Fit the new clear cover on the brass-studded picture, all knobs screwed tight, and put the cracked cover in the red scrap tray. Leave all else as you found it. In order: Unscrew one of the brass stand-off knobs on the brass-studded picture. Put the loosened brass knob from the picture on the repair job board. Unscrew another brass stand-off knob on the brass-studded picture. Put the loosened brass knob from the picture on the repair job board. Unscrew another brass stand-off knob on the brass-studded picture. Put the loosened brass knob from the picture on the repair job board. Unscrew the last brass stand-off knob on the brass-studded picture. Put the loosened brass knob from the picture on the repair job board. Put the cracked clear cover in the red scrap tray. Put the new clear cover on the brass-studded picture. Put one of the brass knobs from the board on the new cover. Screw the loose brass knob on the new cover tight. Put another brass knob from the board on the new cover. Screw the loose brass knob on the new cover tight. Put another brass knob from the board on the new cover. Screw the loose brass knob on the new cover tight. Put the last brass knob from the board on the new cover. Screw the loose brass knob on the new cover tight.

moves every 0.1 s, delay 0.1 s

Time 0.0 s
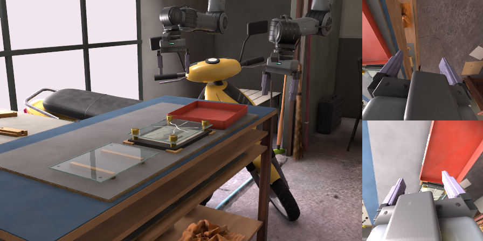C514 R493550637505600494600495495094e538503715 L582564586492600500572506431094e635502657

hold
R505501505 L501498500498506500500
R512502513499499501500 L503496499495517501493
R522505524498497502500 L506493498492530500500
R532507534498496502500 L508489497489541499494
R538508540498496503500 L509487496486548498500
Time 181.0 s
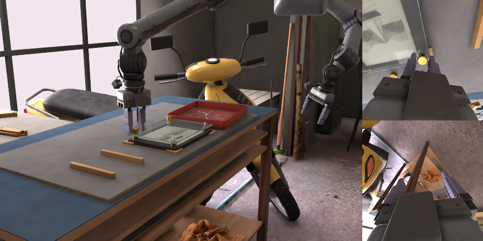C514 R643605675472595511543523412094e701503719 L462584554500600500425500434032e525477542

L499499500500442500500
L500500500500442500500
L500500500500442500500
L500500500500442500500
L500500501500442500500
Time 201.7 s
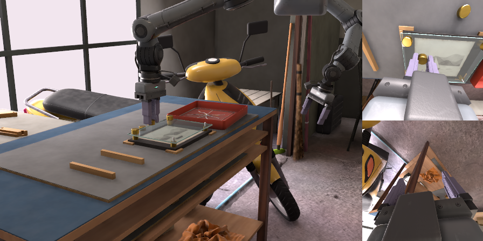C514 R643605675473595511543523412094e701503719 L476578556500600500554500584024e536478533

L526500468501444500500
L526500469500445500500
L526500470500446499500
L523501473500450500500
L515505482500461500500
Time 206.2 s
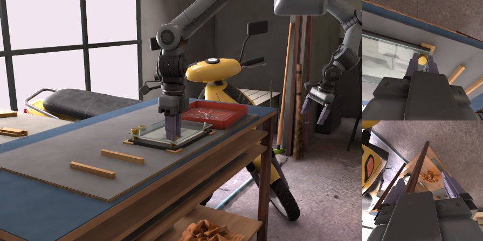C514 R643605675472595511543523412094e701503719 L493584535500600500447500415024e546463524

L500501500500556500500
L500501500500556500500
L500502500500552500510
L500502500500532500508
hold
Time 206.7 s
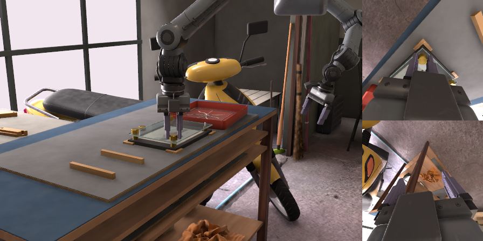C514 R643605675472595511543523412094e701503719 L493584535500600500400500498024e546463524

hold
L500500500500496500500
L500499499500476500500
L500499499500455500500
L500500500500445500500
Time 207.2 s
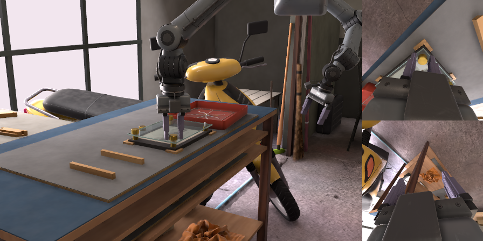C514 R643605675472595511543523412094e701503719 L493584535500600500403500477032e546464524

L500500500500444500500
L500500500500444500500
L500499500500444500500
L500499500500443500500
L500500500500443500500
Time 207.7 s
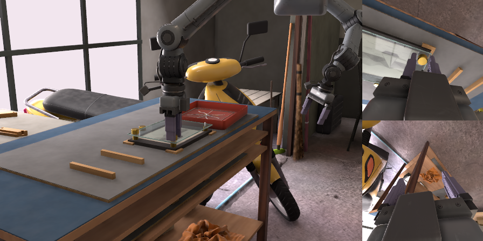C514 R643605675472595511543523412094e701503719 L493584535500600500474500403032e546463524

L500500500500444500500
L500500500500444500500
L500500500500444500500
L500500501500443499500
L500500501500444499500
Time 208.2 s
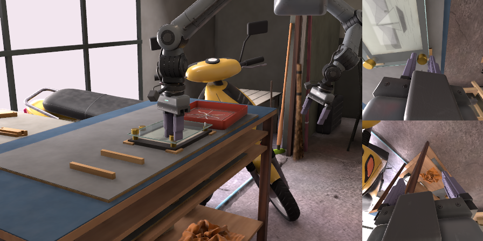C514 R643605675472595511543523412094e701503719 L493584535500600500573500432032e546463524

L500500500500444500500
L500500499500444500500
L500500500500443500500
L500500500500443500500
L500500500500444500500
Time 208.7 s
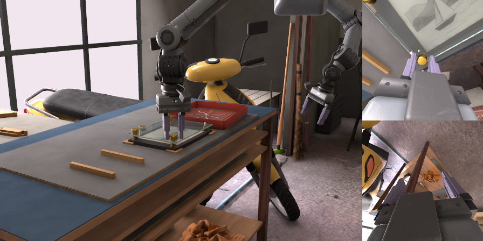C514 R643605675472595511543523412094e701503719 L493584535500600500595500533032e546464524

L500499500500444500500
L500499500500444500500
L500500500500443500500
L500500500500443500500
L500500500500444500500
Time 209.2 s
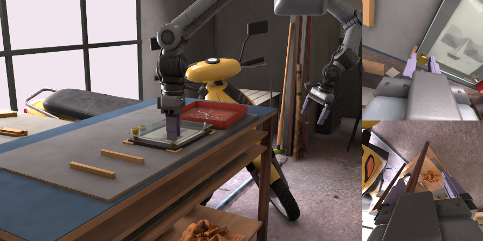C514 R643605675472595511543523412094e701503719 L493584535500600500516500599032e547463524

L500500500500444500500
L500500500500444500500
L500500500500448500468
L500500500500467500500
hold
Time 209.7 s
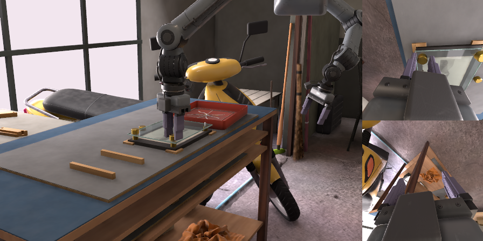C514 R643605675472595511543523412094e701503719 L493584535500600500425500566032e547464524

hold
L500500500501500500500
hold
L500500500500500500500
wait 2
L500500500500524500500
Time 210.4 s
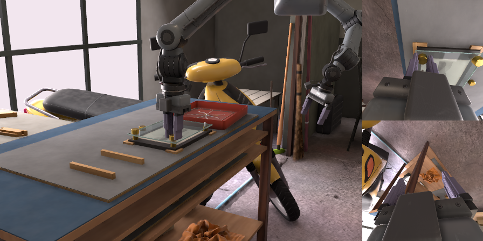C514 R643605675472595511543523412094e701503719 L493584535500600500422500563024e547464524

L500500500500548500500
L500500500500556500500
L500500500500556500500
L500500500500556500500
L500500500500557500500
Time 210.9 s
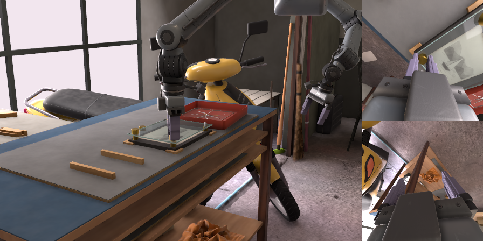C514 R643605675472595511543523412094e701503719 L493584535500600500490500600024e547464524

L500500500500557500500
L500500501500556500500
L500500501500556500500
L500500501500556500500
L500500501500556500500
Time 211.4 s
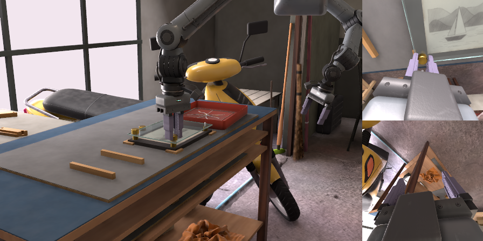C514 R643605675472595511543523412094e701503719 L493584535500600500583500555024e546464524

L500500501500557500500
L500500501500557500500
L500500501500556500500
L500500501500556500500
L500500501500557500500
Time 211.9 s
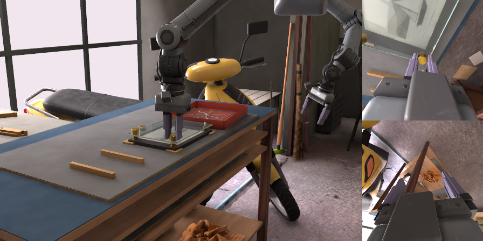C514 R643605675472595511543523412094e701503719 L493584535500600500588500453024e546464524

L501500501500557500500
L501500501500556500500
L500500501500556500500
L500500500500556500500
L500500500500557500500
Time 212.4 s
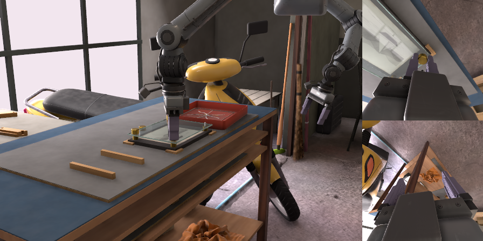C514 R643605675472595511543523412094e701503719 L493584535500600500500500400024e546464524

L501500500500557500500
L500500500500556500500
L500500500500556500500
L500500500500556500500
L500500500500553500510
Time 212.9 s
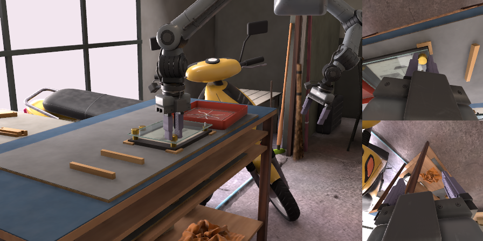C514 R643605675472595511543523412094e701503719 L493584535500600500412500453024e546464524

L500500500500533500508
L500500500500511500500
hold
hold
hold
hold
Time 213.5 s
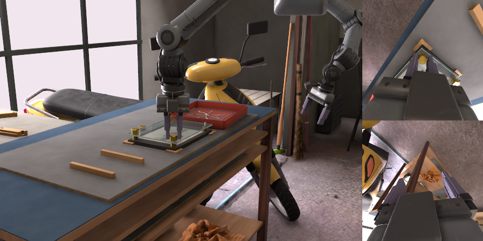C514 R643605675472595511543523412094e701503719 L493584535500600500400500502024e546464524

hold
hold
hold
L500500500500496500500
L500500500500476500500
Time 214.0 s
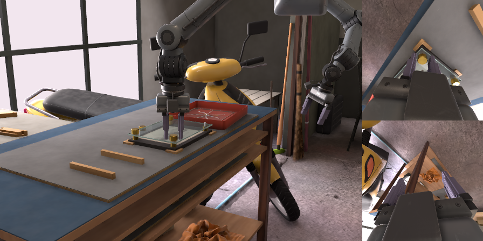C514 R643605675472595511543523412094e701503719 L493584535500600500400500501032e546464524

L500500500500455500500
L500500500500446500500
L500500500500444500500
L500500500500443500500
L500500500500443500500
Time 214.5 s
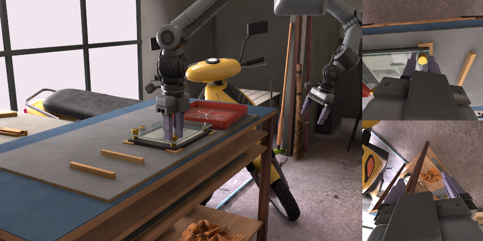C514 R643605675472595511543523412094e701503719 L493584535500600500436500423032e546464524

L500500500500444500500
L500500500500444500500
L500500500500443500500
L500500500500443500500
L500500500500444499500
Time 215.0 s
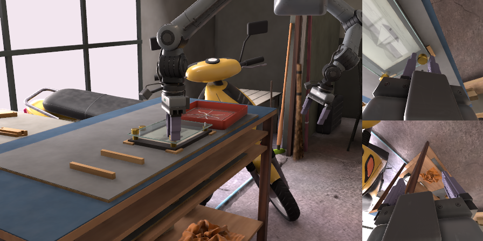C514 R643605675472595511543523412094e701503719 L493584535500600500538500408032e547464524

L500500500500444499500
L500500500500444500500
L500499500500444500500
L500499500500443500500
L500500500500443500500
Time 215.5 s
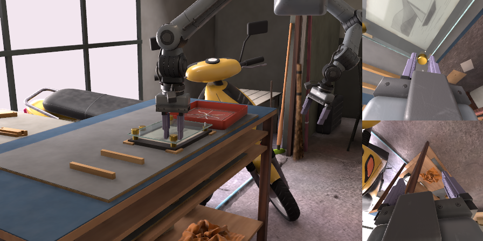C514 R643605675472595511543523412094e701503719 L493584535500600500600500490032e547464524

L500501500500444500500
L500500500500444500500
L500500500500444500500
L500500500500444500500
L500500500500443499500
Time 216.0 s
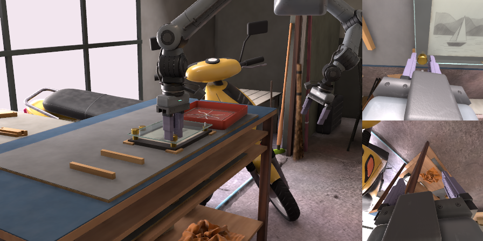C514 R643605675472595511543523412094e701503719 L493584535500600500556500583032e547464524

L500500500500443499500
L500500500500444500500
L500500500500444500500
L500500500500444500500
L500500500500448500468
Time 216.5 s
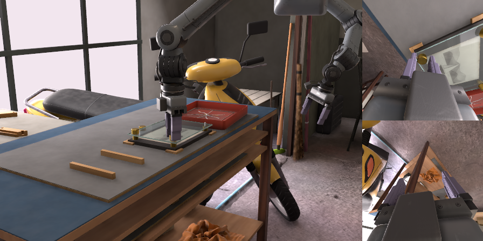C514 R643605675472595511543523412094e701503719 L493584535500600500453500588032e547464524

L500500500500467500500
hold
hold
hold
hold
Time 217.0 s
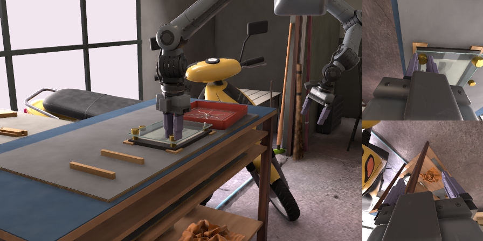C514 R643605675472595511543523412094e701503719 L493584535500600500422500563024e547464524

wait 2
L500500500500524500500
L500500500500548500500
L500500500500555500500
L500500500500556500500
L500500500500556500500
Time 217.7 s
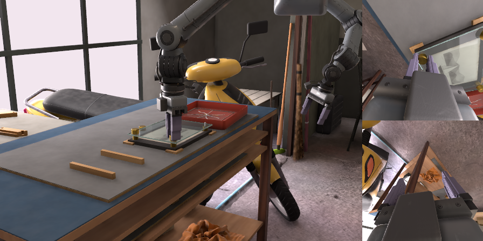C514 R643605675472595511543523412094e701503719 L493584535500600500469500595024e547464524

L500500500500556500500
L500500500500557500500
L500500500500556500500
L500500500500556500500
L500500501501557500500
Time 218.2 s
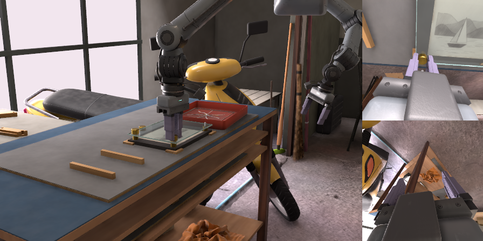C514 R643605675472595511543523412094e701503719 L493584535500600500569500572024e547464524

L500500501501557500500
L500500501500556500500
L500500501500556500500
L500500501500556500500
L500500501500556500500
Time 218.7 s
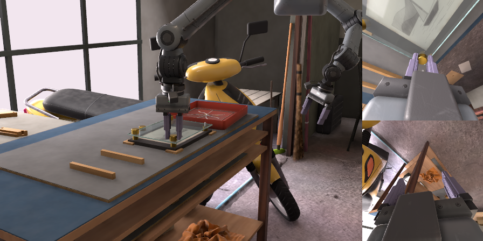C514 R643605675472595511543523412094e701503719 L493584535500600500596500473024e547464524

L500500500500557500500
L500500500500557500500
L500500500500556500500
L500500500500556500500
L500500500500557500500
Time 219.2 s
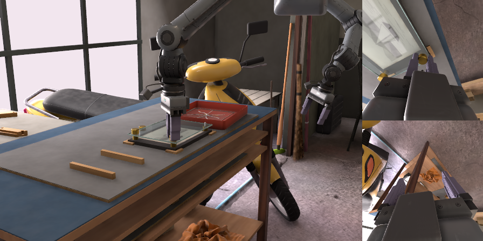C514 R643605675472595511543523412094e701503719 L493584535500600500522500402024e547464524

L500500500500557500500
L500500500500556500500
L500500500500556500500
L500500500500556500500
L500500500500556500500
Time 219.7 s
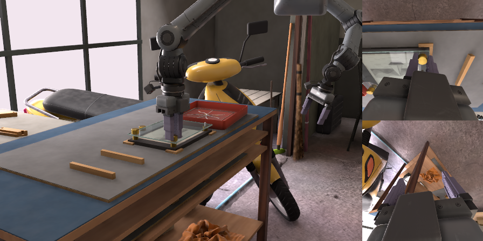C514 R643605675472595511543523412094e701503719 L493584535500600500424500435024e546464524

L500500500500553500510
L500500500500533500508
L500500500500511500500
hold
hold
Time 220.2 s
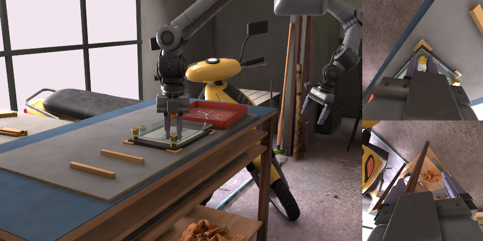C514 R643605675472595511543523412094e701503719 L493584535500600500400500502028e546464524

hold
L500500500500496500500
L500500500500478500500
L500500500500458500500
L500500500500449500500
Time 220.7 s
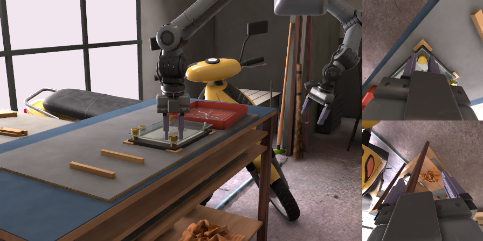C514 R643605675472595511543523412094e701503719 L493584535500600500401500487032e546464524

L500500500500448500500
L500500500500448500500
L500499500500448500500
L500499500500448500500
L500500500500447500500
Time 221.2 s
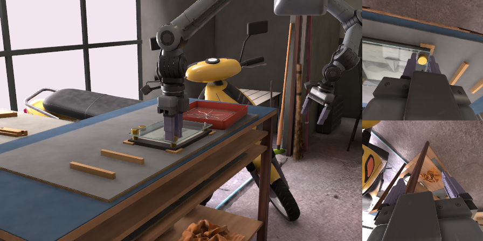C514 R643605675472595511543523412094e701503719 L493584535500600500456500410032e547464524

L500500500500448500500
L500500500500448500500
L500500500500448500500
L500500500500448500500
L500500500500448500500
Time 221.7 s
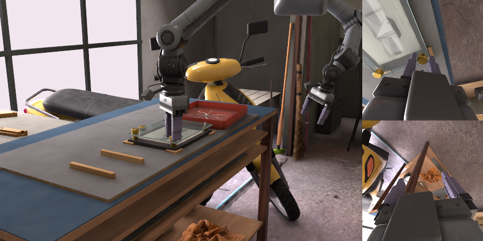C514 R643605675472595511543523412094e701503719 L493584535500600500552500415032e547464524

L500500500500451500468
L500500500500470500500
L500500500500490500500
hold
hold
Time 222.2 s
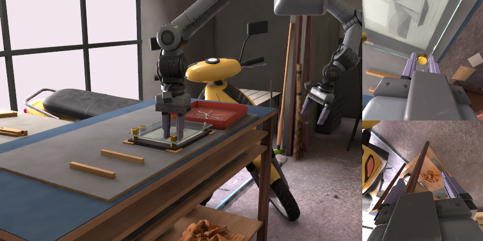C514 R643605675472595511543523412094e701503719 L493584535500600500594500466029e547464524

hold
hold
hold
L500500500500523500500
L500500500500545500500
L500500500500552500500
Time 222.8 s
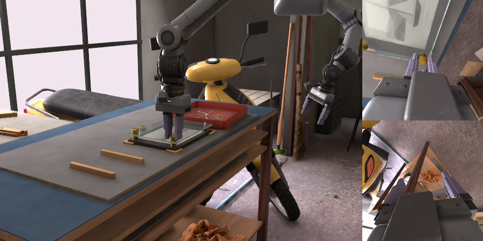C514 R643605675472595511543523412094e701503719 L493584535500600500583500444024e547464524

L500500500500553500500
L500500500500554500500
L500500500500553500500
L500500500500553500500
L500500500500554500500
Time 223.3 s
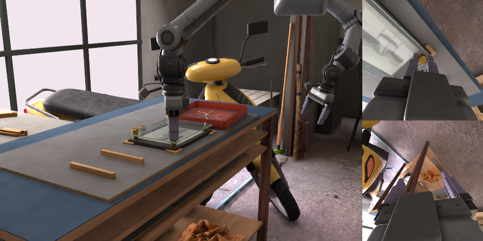C514 R643605675472595511543523412094e701503719 L493584535500600500497500400024e547464524

L500500500500555500500
L500500500500555500500
L500500500500554500500
L500500500500552500500
L500500500500537500500
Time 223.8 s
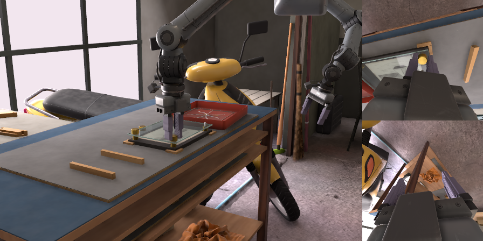C514 R643605675472595511543523412094e701503719 L493584535500600500413500450025e546464524

L500500500500520500500
L500500500500509500500
L500500500500504500500
hold
hold
L500500500500501500515
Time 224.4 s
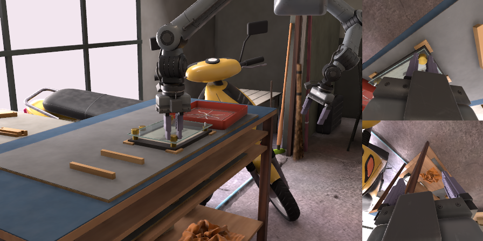C514 R643605675472595511543523412094e701503719 L493584535500600500403500475023e546464524

hold
hold
hold
hold
hold
L500495501500495500503
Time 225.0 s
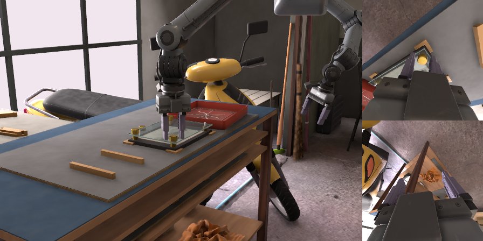C514 R643605675472595511543523412094e701503719 L493584535500600500403500475038e546464524

L500487502500486500500
L494485510500473500500
L485490526500460500500
L479496540500453500500
L477499545500449500500e487532512
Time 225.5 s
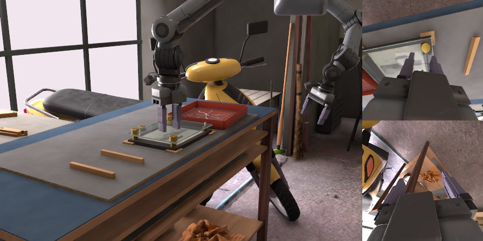C514 R643605674472595511543523412094e701503719 L489579543500600500426500432041e546464524

L476500545500448500500
L474499545500448500500
L475500546500447500500
L476501546500448500500e477530529
L476501546500448500500e472517530
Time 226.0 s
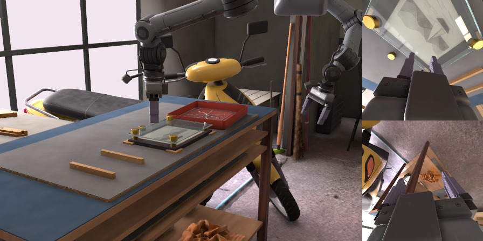C514 R643605675472595512543523413094e701503719 L475578568500600500517500401041e537483534

L475500546500448500500e469506531
L478505539500449500500e473505530
L484515529500450500500e482511527
L492522516500458500500e491516521
L498521506500471500500
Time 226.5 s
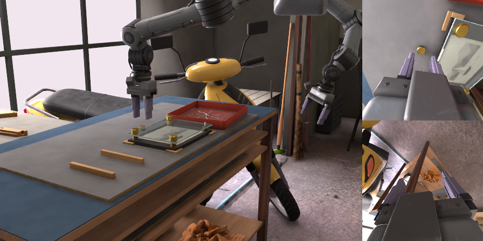C514 R643605675472595511543523413094e701503719 L465583589500600500590500457041e523490551

L500515501500483500500
L500507499500493500500
hold
hold
L500500500500500500500
L500504500
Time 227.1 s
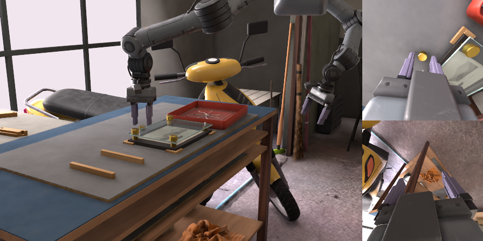C514 R643605675472595511543523412094e701503719 L464588590500600500598500478041e523494555

L500511500
L500512500
hold
L500501500
L500500500500500500460
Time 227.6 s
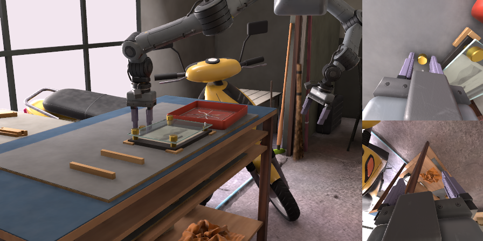C514 R643605675472595511543523412094e701503719 L464592590500600500598500478041e523495556

hold
hold
hold
hold
hold
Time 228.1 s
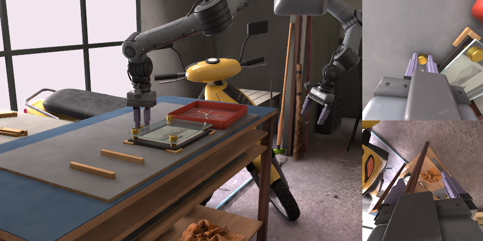C514 R643605675472595511543523412094e701503719 L464592590500600500598500478024e523495556

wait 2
L500496500
L500491500500498500500
L500484500500491500500
L502477499500481500500
L510473497500467500500
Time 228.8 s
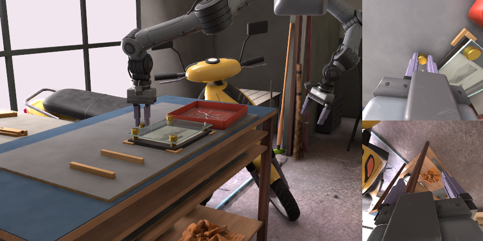C514 R643605675472595511543523412094e701503719 L465588590500600500599500484023e523494555

L522474495500457500500e512488477
L537484492500453499500e519485470
L548495491500453499500e523481467
L554500490500453500500e525477467
L555501490501451500500e526475469
